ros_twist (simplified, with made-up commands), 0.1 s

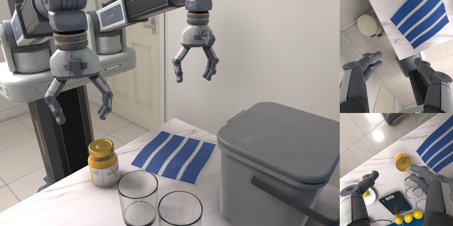R 619 -305 1095, -1 1 -100, 47 89 0, 68, tips 0 -48 146, 12 37 147, -12 37 147. L 656 47 1097, 1 -2 -100, -47 -88 1, 71, tips 0 49 146, 12 -39 147, -12 -39 147. Camera 1104 -567 1373, -59 66 -47, 74 67 1

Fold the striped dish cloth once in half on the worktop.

right_twist: {linear: {x: 0.095, y: 0.123, z: -0.060}, angular: {x: 0.05, y: 0.01, z: -0.58}}
right_gripper: {position: 0.049}
right_thumb: {thumb_x: 0.000, thumb_y: 0.028, thumb_z: 0.000}
right_index: {index_x: 0.000, index_y: -0.036, index_z: 0.000}
right_middle: {middle_x: 0.000, middle_y: -0.036, middle_z: 0.000}
left_twist: {linear: {x: 0.021, y: -0.047, z: -0.099}, angular: {x: 0.06, y: -0.05, z: -0.49}}
left_gripper: {position: 0.052}
left_thumb: {thumb_x: 0.000, thumb_y: -0.025, thumb_z: 0.000}
left_index: {index_x: 0.000, index_y: 0.032, index_z: 0.000}
left_middle: {middle_x: 0.000, middle_y: 0.032, middle_z: 0.000}
